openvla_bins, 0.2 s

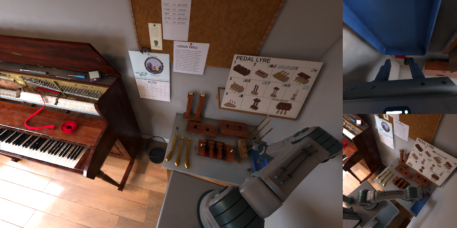R 679 237 951, 40 -2 91, -90 -18 40, 43. Base. Camera 920, 0 -65 -76

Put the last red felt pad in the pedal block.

129 128 130 128 128 128 101 128 128 128
